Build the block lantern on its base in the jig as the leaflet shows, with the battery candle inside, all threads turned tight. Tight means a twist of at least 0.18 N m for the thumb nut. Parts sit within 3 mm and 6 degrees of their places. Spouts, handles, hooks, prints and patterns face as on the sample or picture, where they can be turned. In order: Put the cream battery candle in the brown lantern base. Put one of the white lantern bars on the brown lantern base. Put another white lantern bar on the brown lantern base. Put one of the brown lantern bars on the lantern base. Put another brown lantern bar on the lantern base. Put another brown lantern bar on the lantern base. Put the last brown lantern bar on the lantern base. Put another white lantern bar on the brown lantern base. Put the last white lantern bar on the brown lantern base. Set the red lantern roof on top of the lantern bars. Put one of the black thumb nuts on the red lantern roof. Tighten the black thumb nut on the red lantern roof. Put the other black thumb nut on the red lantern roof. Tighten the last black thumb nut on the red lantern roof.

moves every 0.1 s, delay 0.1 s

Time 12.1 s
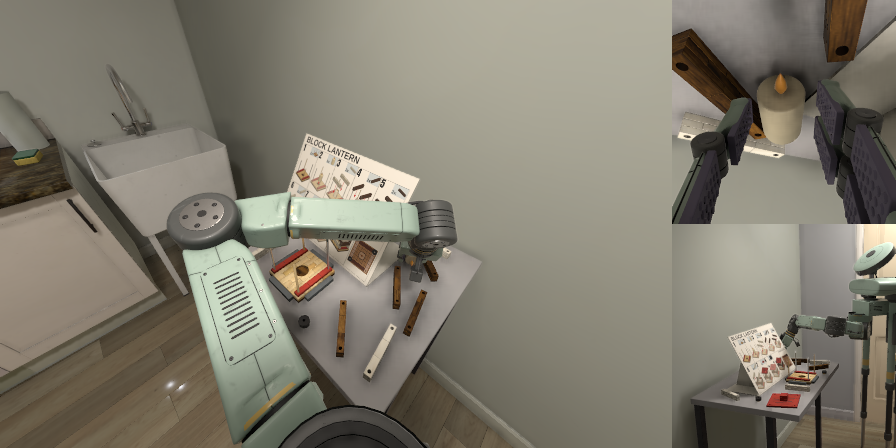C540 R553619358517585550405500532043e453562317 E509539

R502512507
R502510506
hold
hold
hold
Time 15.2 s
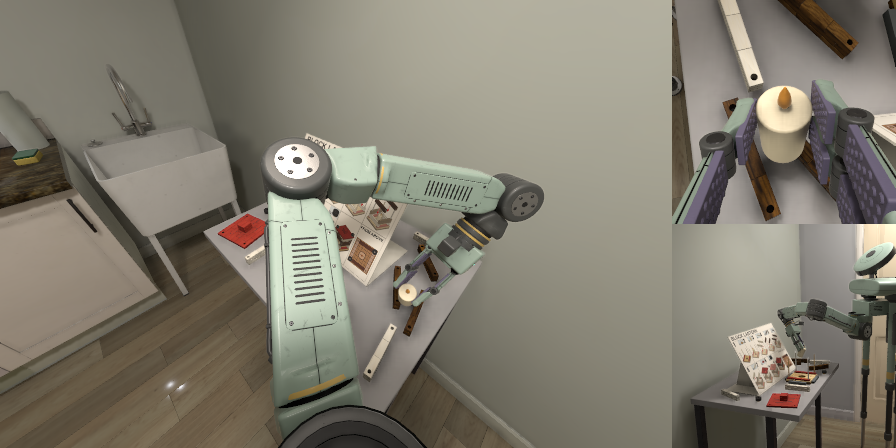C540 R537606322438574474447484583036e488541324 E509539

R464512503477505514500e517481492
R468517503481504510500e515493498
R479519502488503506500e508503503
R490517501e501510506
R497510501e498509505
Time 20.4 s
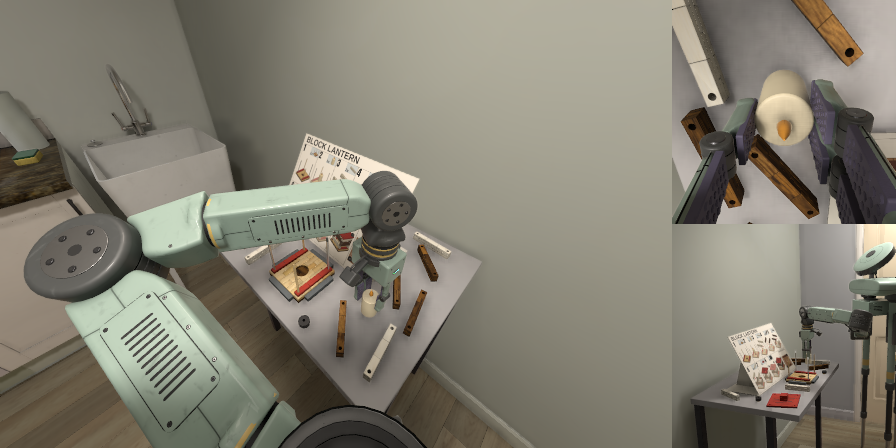C540 R519610323500600500432500573035e433554295 E509539

R465475525500459500500
R462480528500455501500
R461483529500455501500e493495483
R459486529500455501500e494499487
R458489529500455501500e496494486
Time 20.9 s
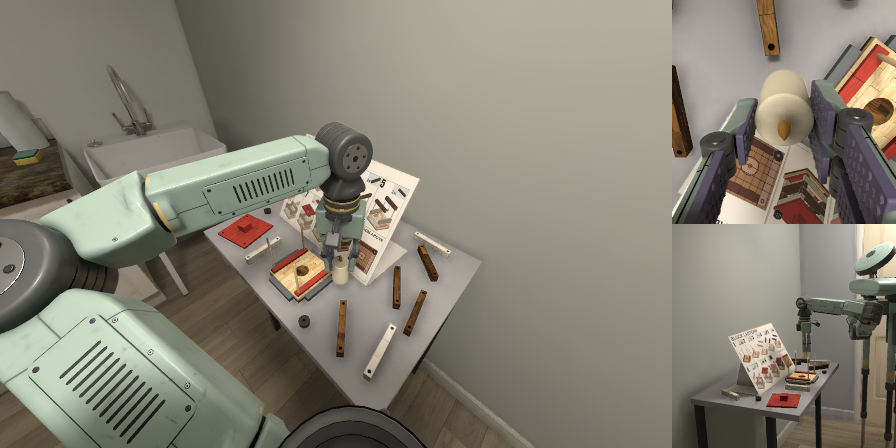C540 R501596336500600499401500513035e429547283 E509539

R458491530501455501500e500488487
R462496528501461501500e497503496
R466503525501471501500e495511501
R474516518500482500500
R487527509
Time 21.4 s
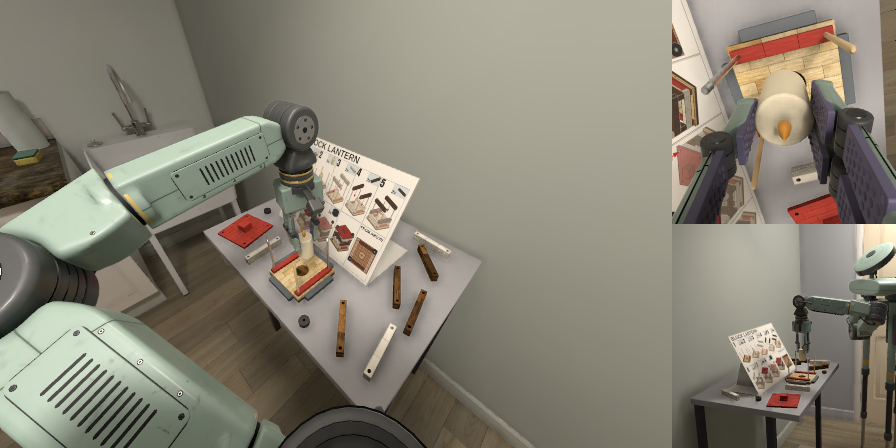C540 R481593350500600500417500445035e427548279 E509539

R497531502
R501526500
R501516500
R500507500
hold
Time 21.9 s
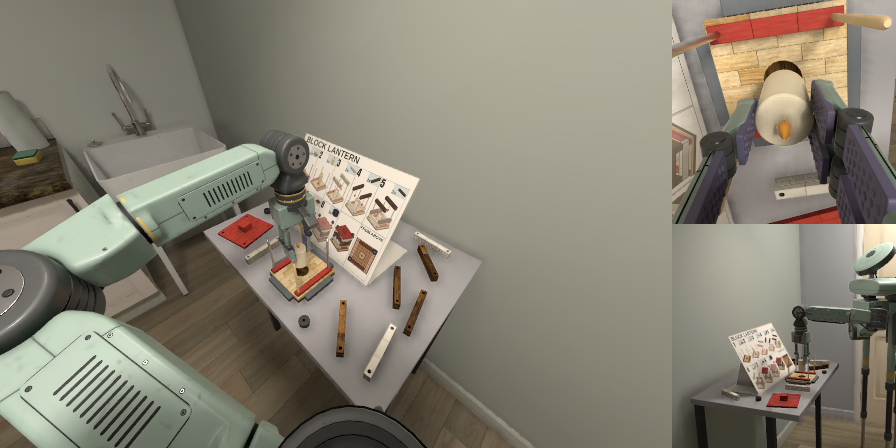C540 R477606352500600500420500440035e425554280 E509539

hold
hold
R500504500
R501509500
R501513501
R500514501
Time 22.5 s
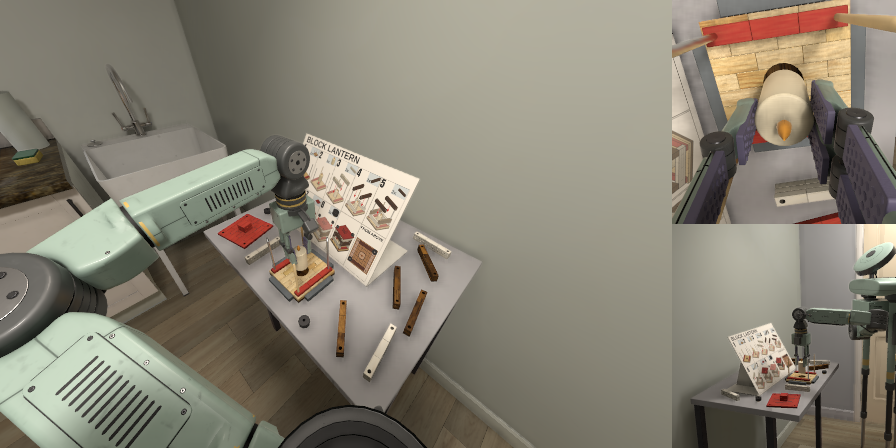C540 R478609353500600500420500440035e425555280 E509539

R500514500
R500511500
R500509500
R500507500
R500505500
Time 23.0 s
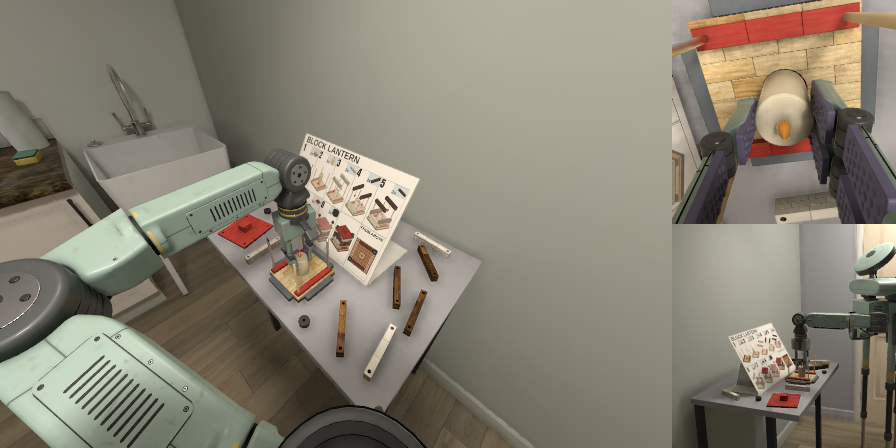C540 R478615353500600500420500440035e424558280 E509539

hold
hold
R500501500500500500511
hold
hold
hold
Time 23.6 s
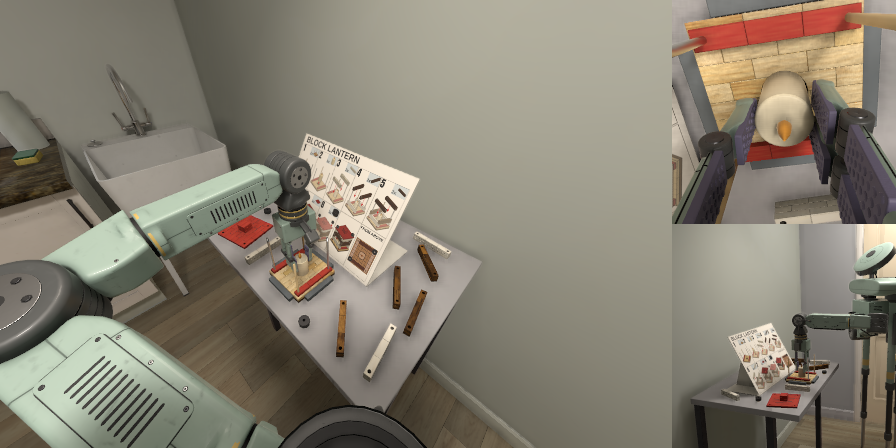C540 R478615353500600500420500440039e424559280 E509539

hold
hold
R500496500
R500490500
R500479500
R500466500
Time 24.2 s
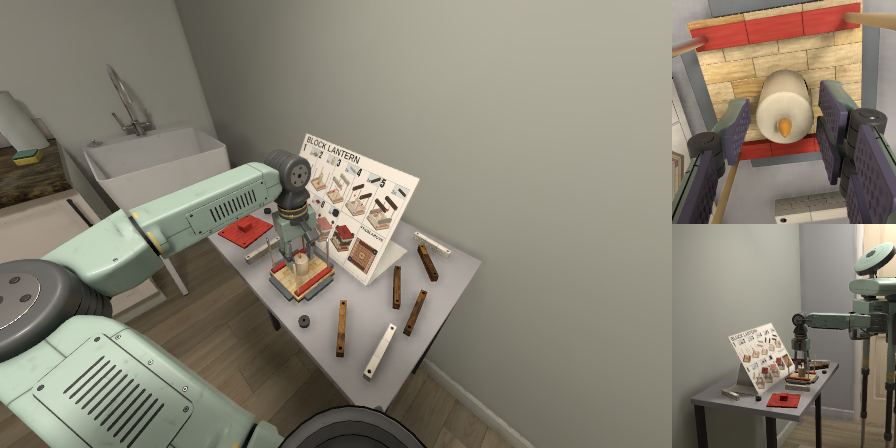C540 R478614353500600500420500440046e424558280 E509539

R499453501500499500500
R497446502500498500500
R492451506500490500500
R484463511499476500500
R476480517499465500500
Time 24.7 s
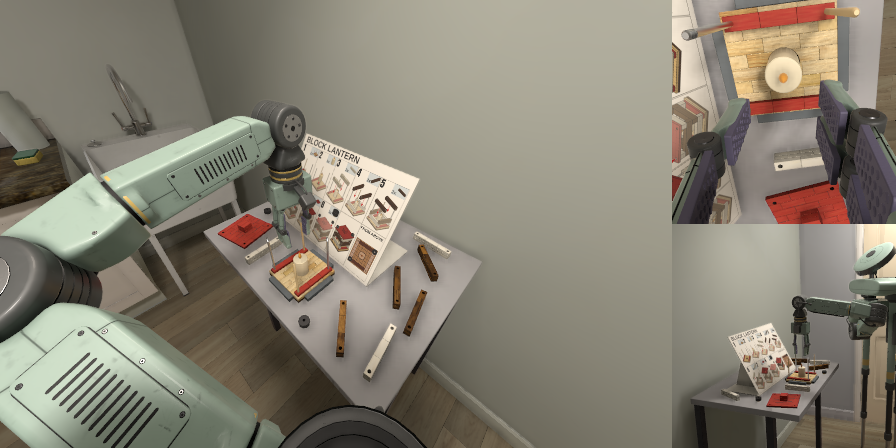C540 R476591354500600500424500435046e427548280 E509539

R471496520500459501500e502500504
R470509521500457501500e499507506
R471516520500457500500
R472520519501457500500
R473523518501456501500
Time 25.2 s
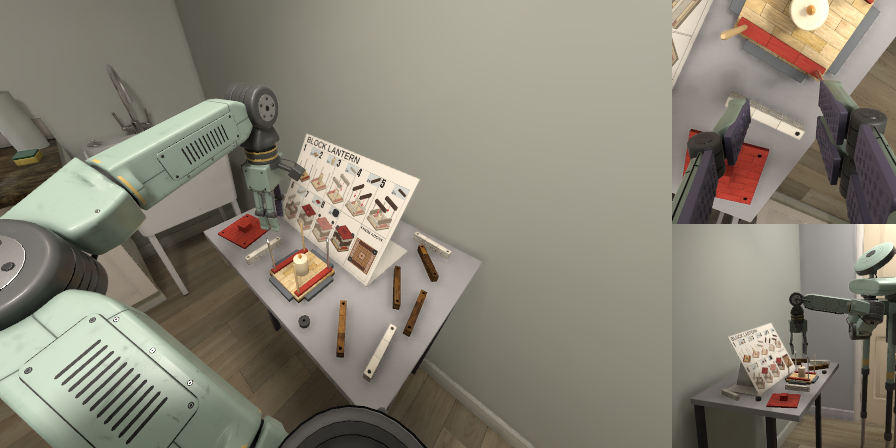C540 R462589363500600499483499401046e429546282 E509539

R475526517500456501500
R478528516500456500500
R481531513501460500500
R484536510501464501500
R490534507501474501500
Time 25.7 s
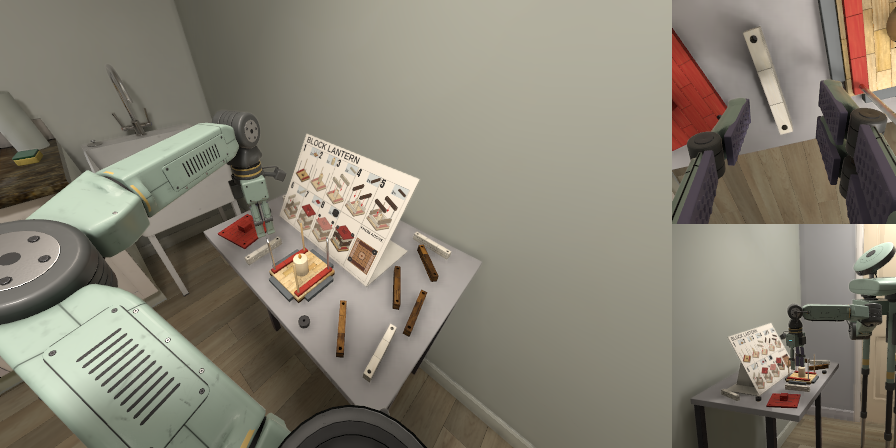C540 R450603372501600500557499418046e429549284 E509539

R495526504500487500500
R499515501
hold
hold
hold
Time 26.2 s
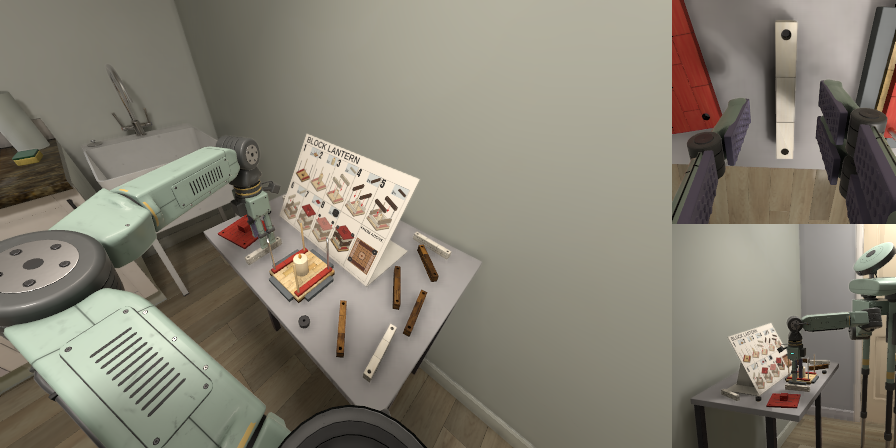C540 R447615374500600500575499433046e428553286 E509539

hold
R500505500500500500479
R501511499
R501518499
R501522500
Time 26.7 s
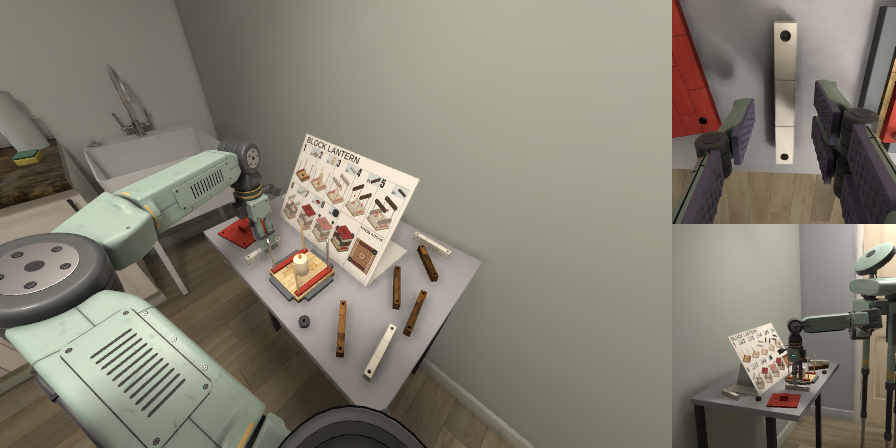C540 R448617374500600500575500433036e428554286 E509539

R500520500
R500515500501501501500
hold
R500503500500500500500
R500500500
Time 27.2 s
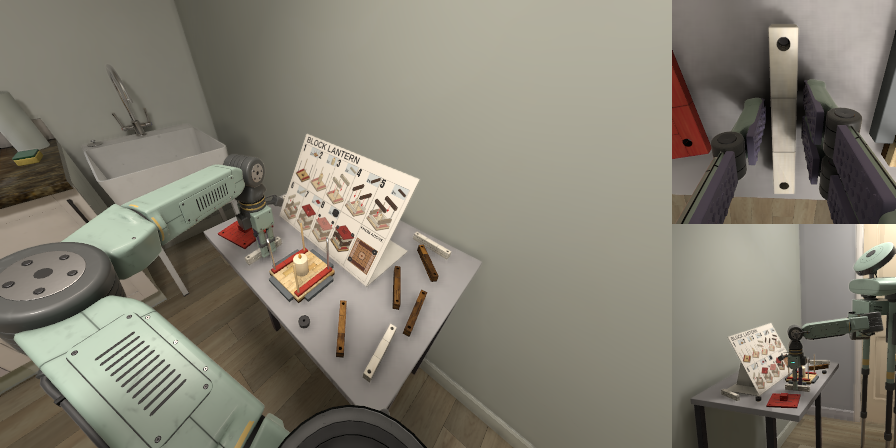C540 R448625374499600501574501433025e427558286 E509539

hold
R500500500500500500485
R500500500
hold
hold
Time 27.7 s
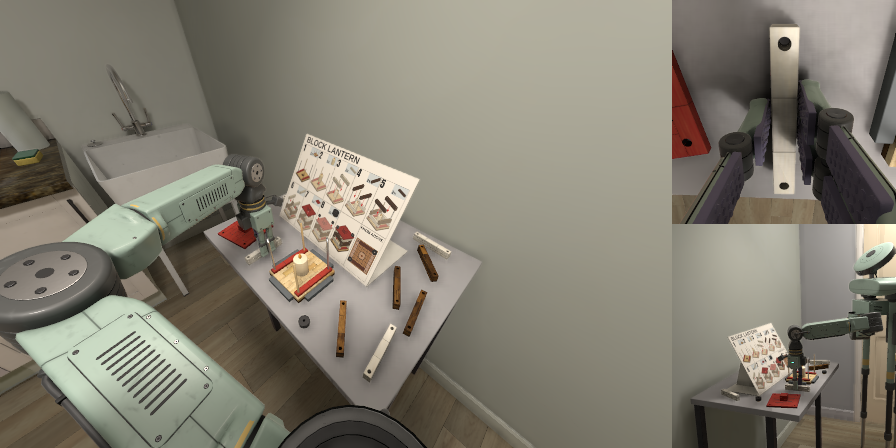C540 R448625374500600500574500433016e427558286 E509539

hold
hold
R500499500500500500494
R500494500
R500487500
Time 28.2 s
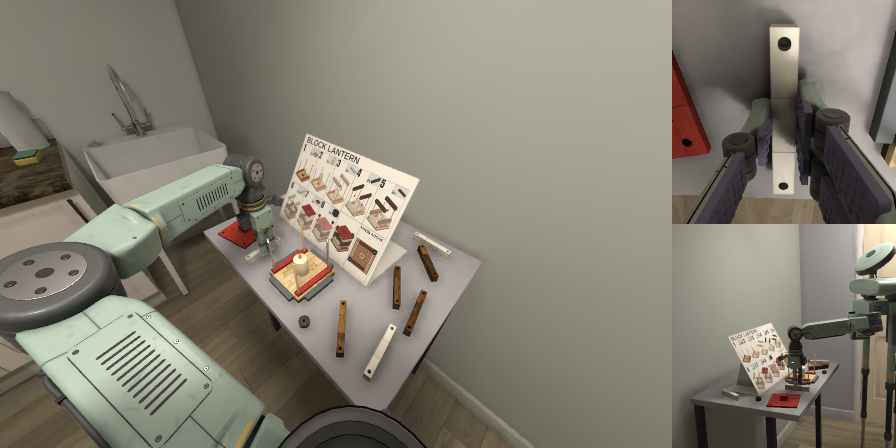C540 R448625374500600500574500433015e427558286 E509539

R500474500
R500462500500499500500
R503451499500495500500e507481499
R506447498500488500500e507484500
R511451497500476500500e508483501
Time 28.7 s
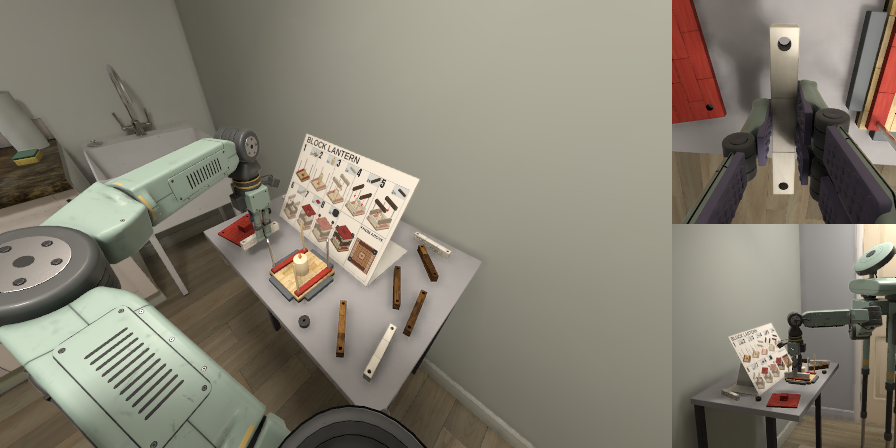C540 R448607373500600500577500437015e429551285 E509539

R515456496499465500500e507488502
R522464494499459500500e508486502
R528472492500459500500e507488501
R534480490500459500500e506491501
R538487488500458500500e504497503
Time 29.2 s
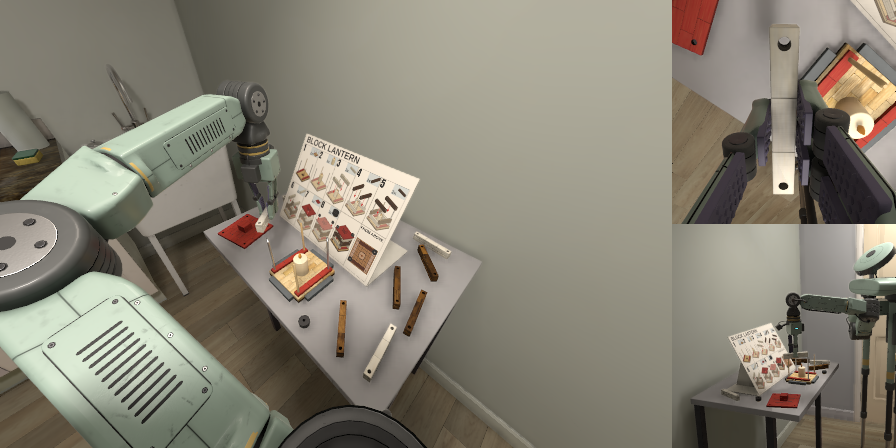C540 R461586370499600501600501503015e433543285 E509539

R540494488499458500500e504498504
R541499488500459499500e503500506
R541502488500462499500e503501507
R537504489500469499500e505497506
R528506492499480500500e504500506
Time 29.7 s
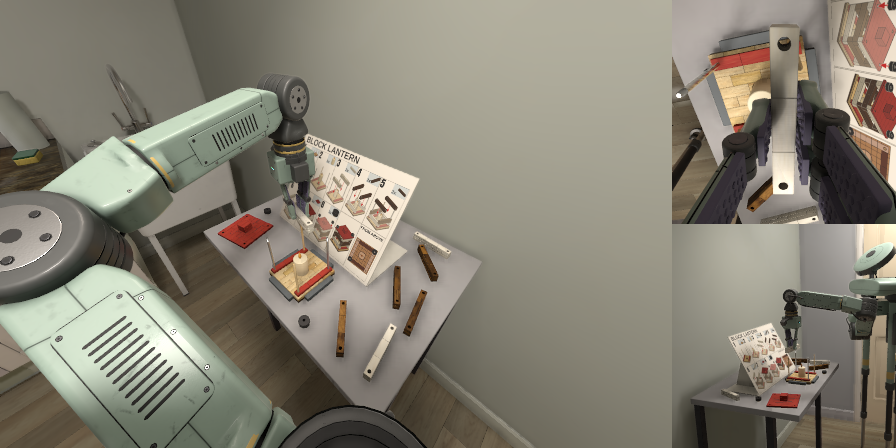C540 R480586364499600500580500561015e434543287 E509539

R517507495499490500500e501505506
R507505498e498507504
hold
hold
hold
R500504500
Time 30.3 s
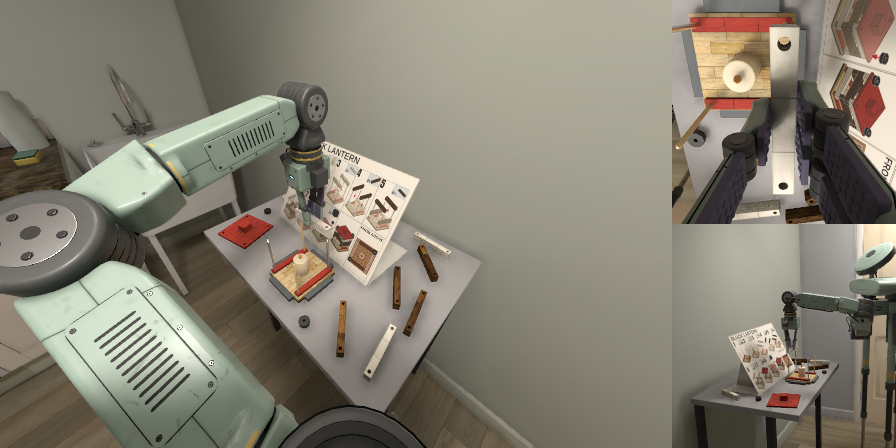C540 R486588362500600500571501571015e435544290 E509539

R500508500500500499500
R500514501
R500516501
R501513501
R500507500
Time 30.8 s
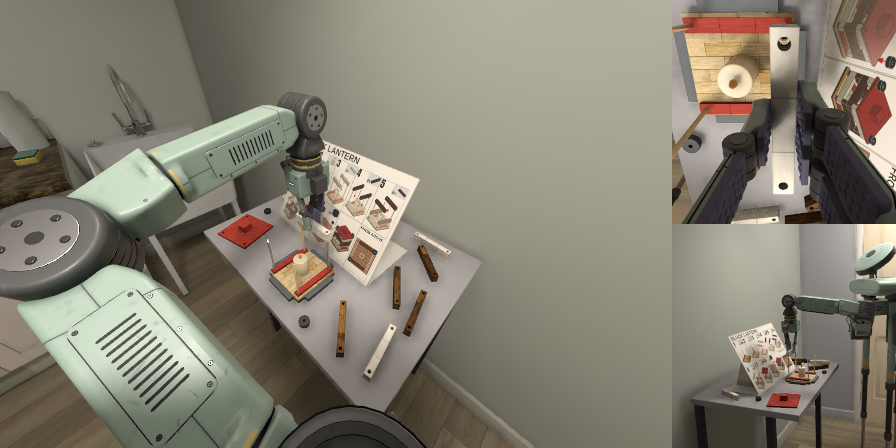C540 R486593362501600499571500571015e434546290 E509539

R499503499
R499503499
R500506499
R500511500
R500520500
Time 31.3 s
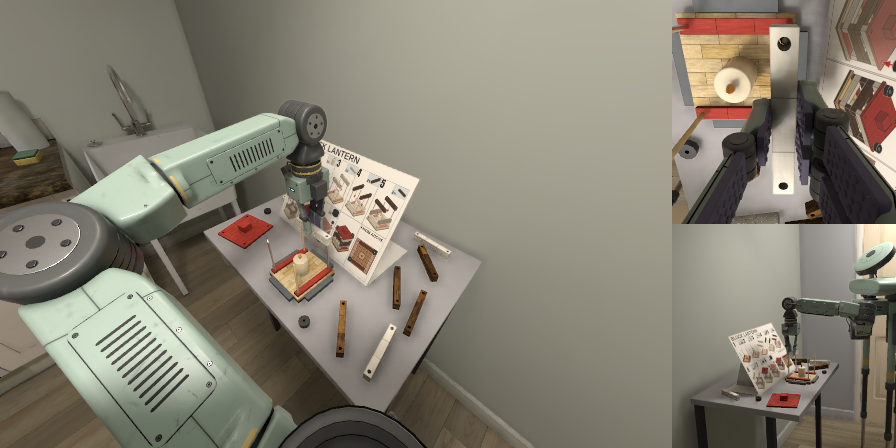C540 R486596362501600500570500571015e433547290 E509539

R500529501
R500535500
R501536500500500500500
R500532500
R500527500
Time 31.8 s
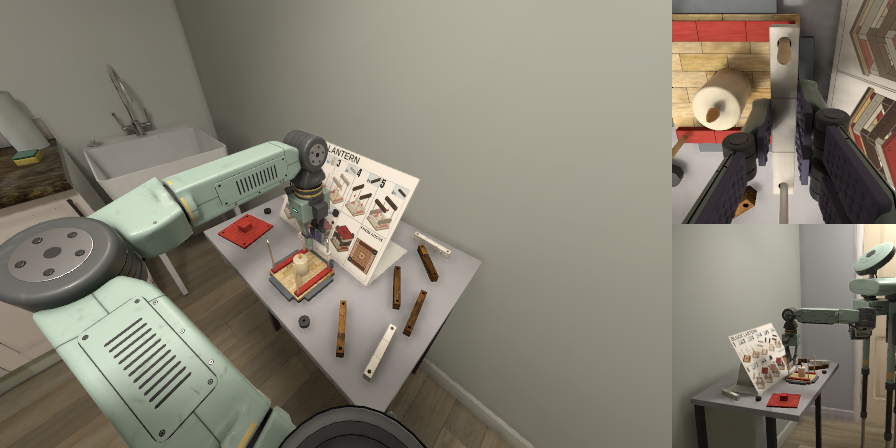C540 R486610362500600499570500571015e431553291 E509539

R500518500
R500511500
hold
R500502500
hold
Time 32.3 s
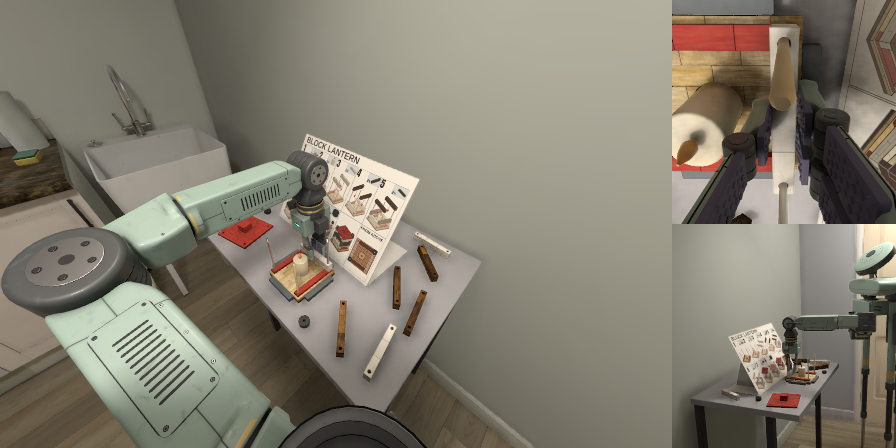C540 R486619362500600500570500571015e430557291 E509539

hold
R500501500500500500510
hold
hold
hold
R500496500
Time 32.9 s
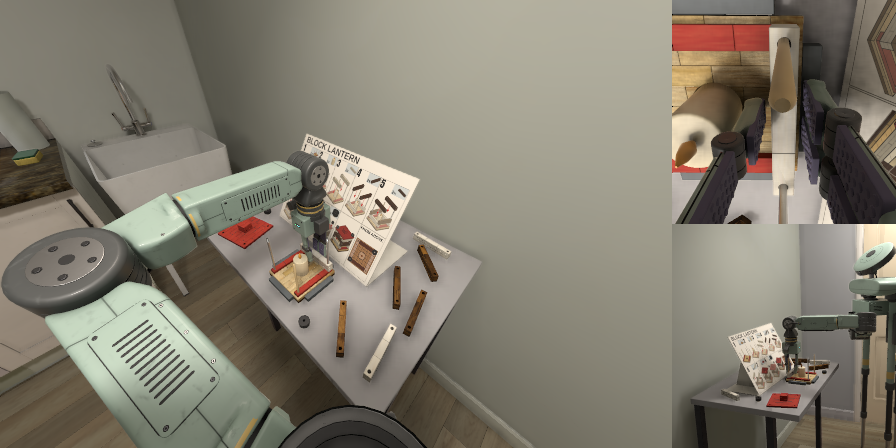C540 R486619362500600500570500571025e430557291 E509539

R500490500
R500478500
R500464500
R503452499
R509443496e511476499
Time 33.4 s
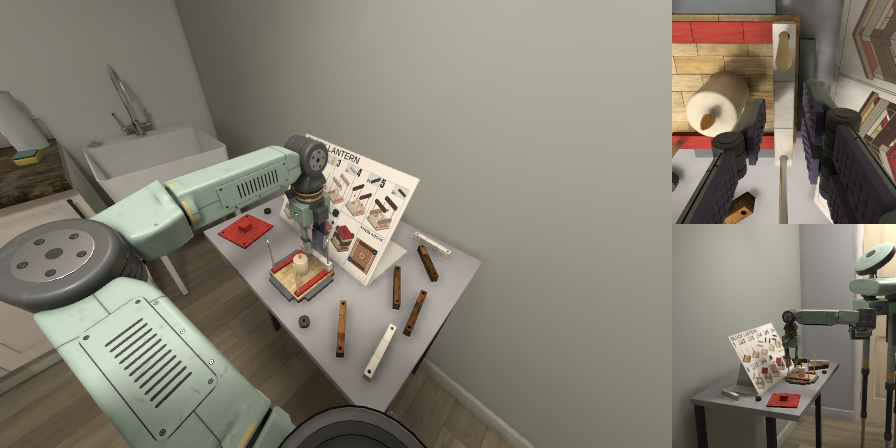C540 R486608362500600500570500571025e431553291 E509539

R521445491501500501500e514474501
R535453484502500502500e514485509
R546468478503501503500e515490514
R553484475503502504500e517490515
R556496474504501504500e519497522
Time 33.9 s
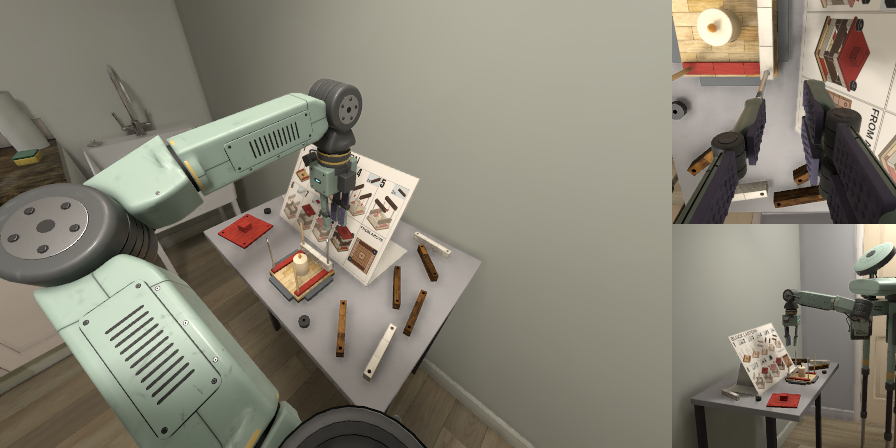C540 R501585355497600504571500570025e437543293 E509539

R558504473504501504500e522498525
R557510474504501504500e527497527
R558513476504501504500e534500533
R560516480504502503500e541500535
R560518487504502503500e548507539
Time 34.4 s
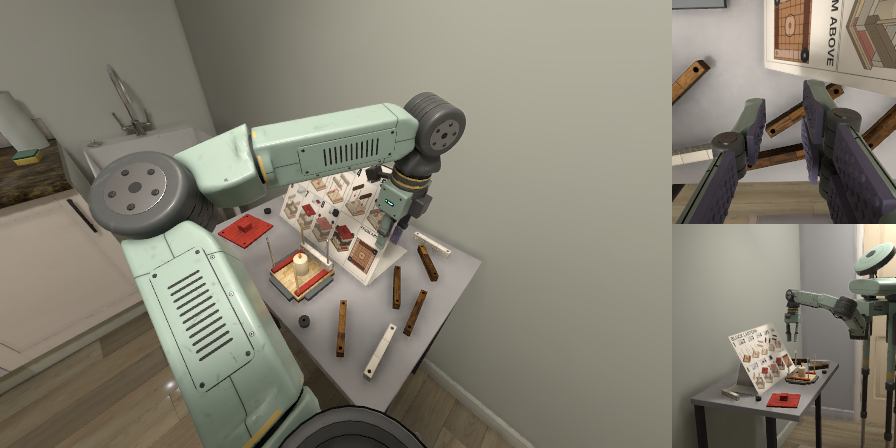C540 R531589342489599512572500569025e451541306 E509539

R560519497504501504500e555508538
R559521508504501503500e559506532
R553522522505501504500e557504525
R545522535505502504500
R537522546505502503500
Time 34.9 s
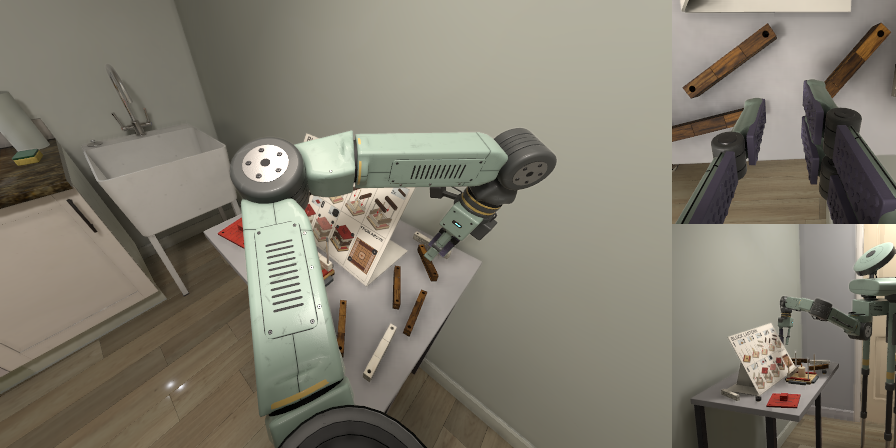C540 R560599345482596519574500567025e479543323 E509539

R530522554505502503500
R525521555504501503500
R520520550503501502500
R514518540
R508515528
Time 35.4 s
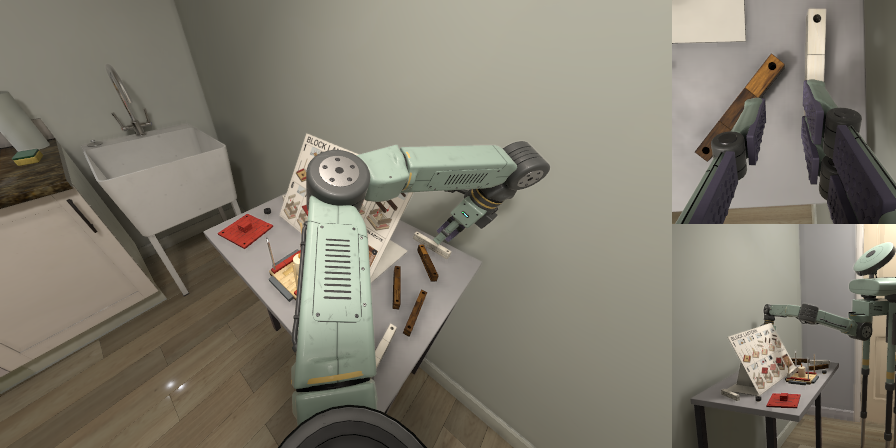C540 R575610370477594524575501566025e501550330 E509539

R503509515
R499504507
hold
R499500501501500500500
hold
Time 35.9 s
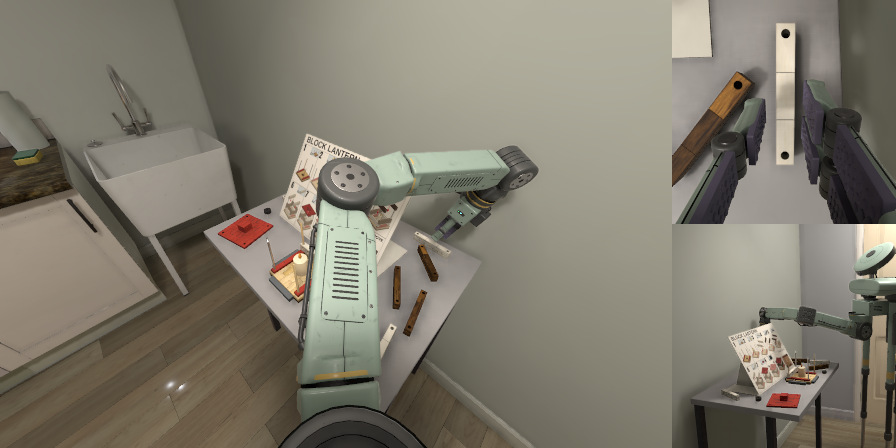C540 R576614376477594525575501566025e505554331 E509539

hold
R498505502
R497511503
R496517504
R496520505
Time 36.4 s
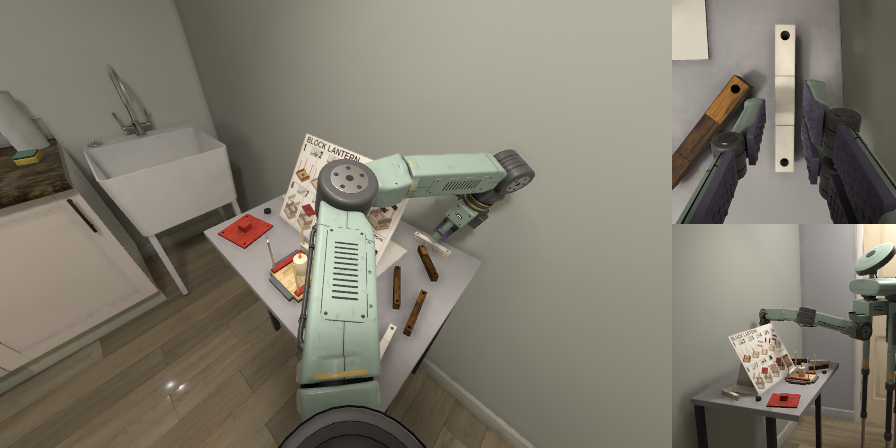C540 R576616376477594526575500566025e504555331 E509539

R496518505
R497515504
R498508502500501500500
hold
hold
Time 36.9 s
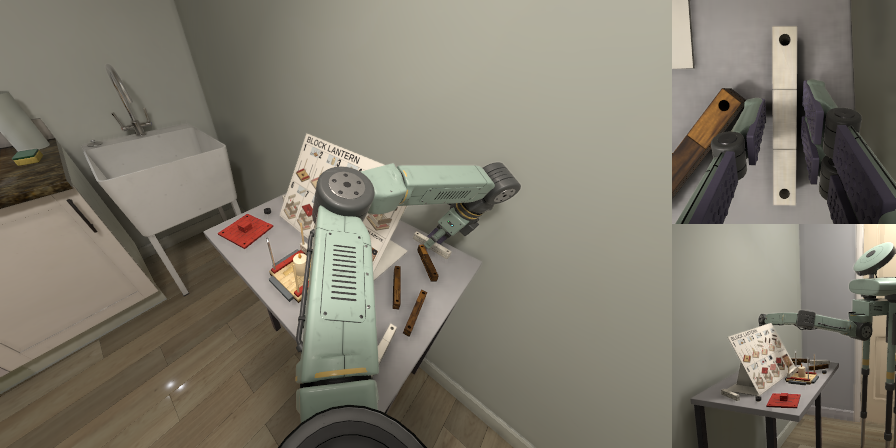C540 R574624378477594526576500565025e503558332 E509539

hold
R501500500500500500485
hold
hold
hold
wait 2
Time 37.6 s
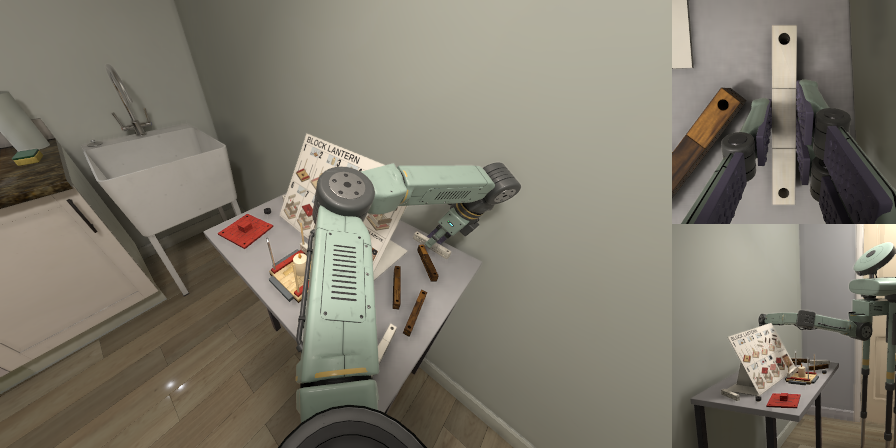C540 R574624378477594526576500565016e503558332 E509539

R500500500500500500494
hold
R500496500
R500491500
R498484495
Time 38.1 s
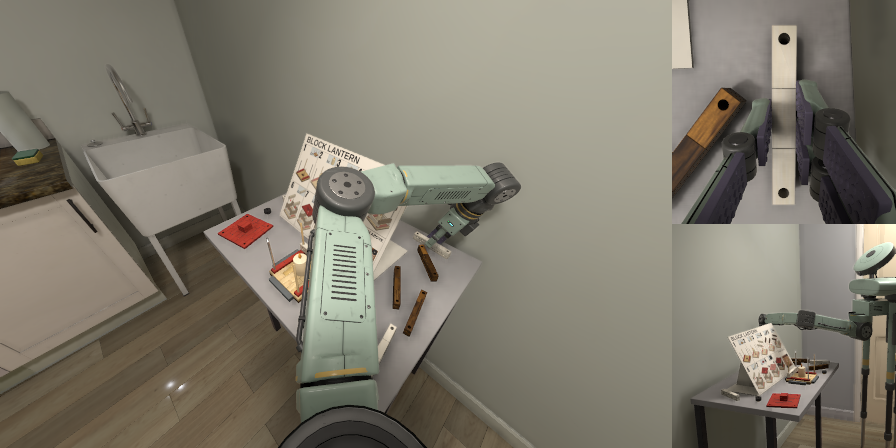C540 R574623378477594526576500565015e503558332 E509539

R494479485
R489476471
R484476457500499500500
R481477449
R479479444499498500500
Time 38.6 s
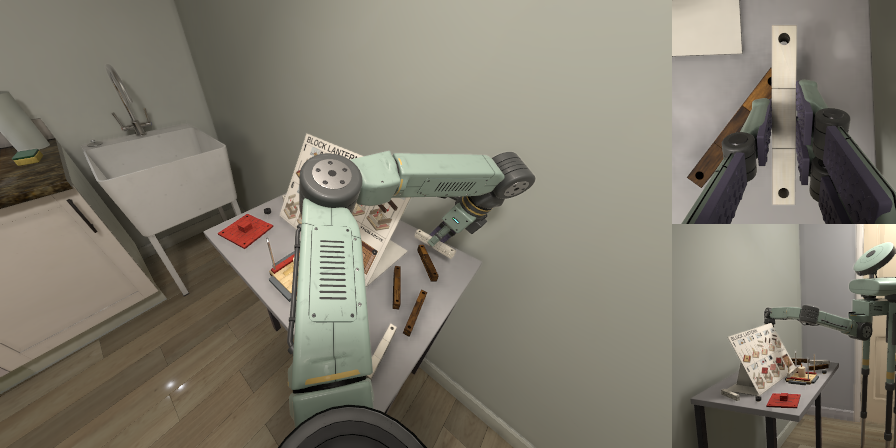C540 R571613367478594527576499565015e496551330 E509539

R476481446e472484488
R469481449e468486486
R460481456499498501500e461487483
R452481465
R445482475
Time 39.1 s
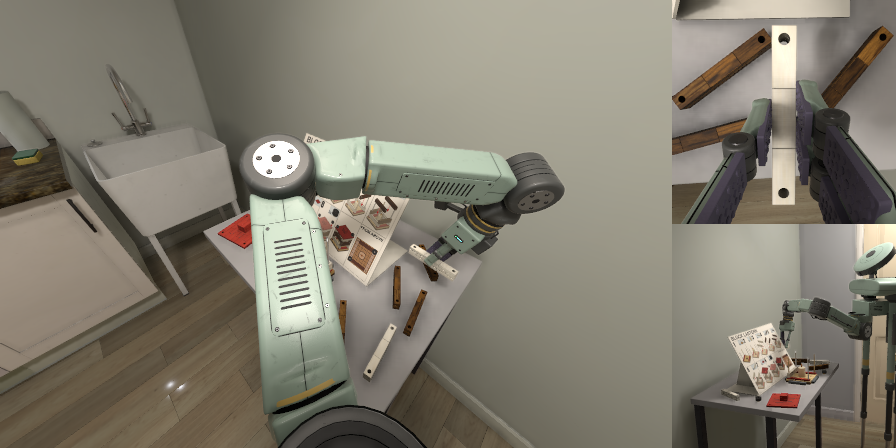C540 R556602341478594527575499567015e480541322 E509539

R441484484498498501500
R438485492
R439486499e445511467
R438487504499499500500e448517465
R438488508500498500500e453518463
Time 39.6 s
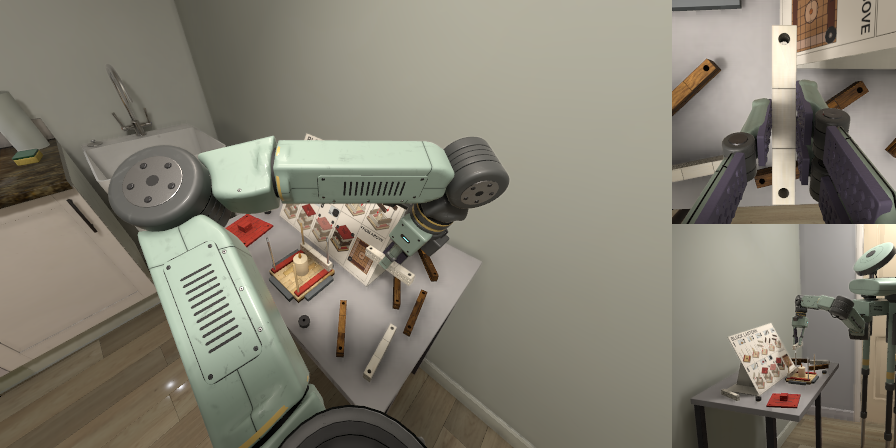C540 R527594334477594525573500568015e451541306 E509539

R437489510500498501500
R438489511e464504452
R438490512500499501500e469501449
R439490511
R440492511500498500500e479505457
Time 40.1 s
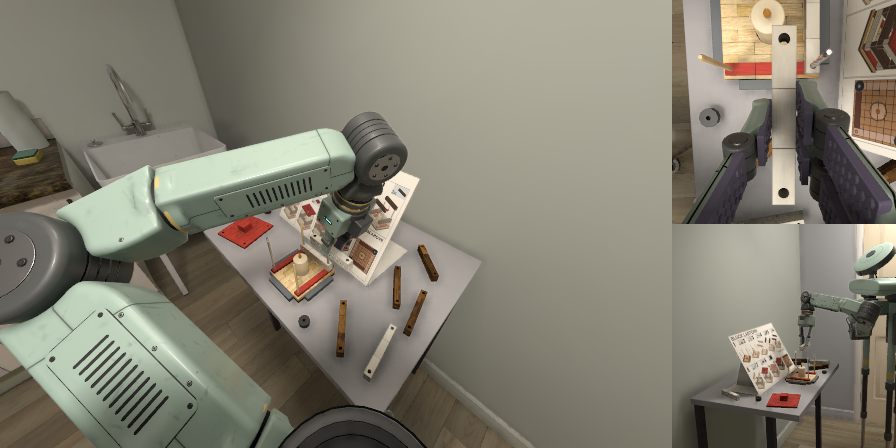C540 R495588339476594524572500570015e430547284 E509539

R445494510e485498459
R456496508
R472500505501500501500
R485503503
hold
